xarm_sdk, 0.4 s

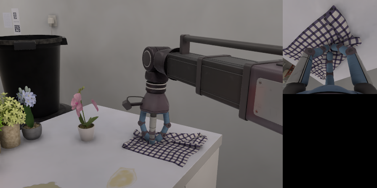R 687 185 996, -1 5 -100, 95 -31 -3, 11, tips 0 -10 147, 12 6 147, -15 9 146. Camera -77 369 1367, 94 -18 -28, -19 -98 0
arm.set_servo_cartesian([687.0, 185.2, 996.5, -178.4, -2.8, 72.0])
arm.set_gripper_position(68)
arm.move_thumb(0.0, -10.2, 146.8)
arm.move_index(11.7, 6.4, 146.6)
arm.move_middle(-15.2, 8.6, 146.4)

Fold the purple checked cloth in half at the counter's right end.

arm.set_servo_cartesian([688.7, 178.6, 996.4, -177.9, -4.2, 71.9])
arm.set_gripper_position(0)
arm.move_thumb(0.0, -3.1, 146.9)
arm.move_index(5.4, 3.1, 145.9)
arm.move_middle(-9.9, 6.0, 146.3)
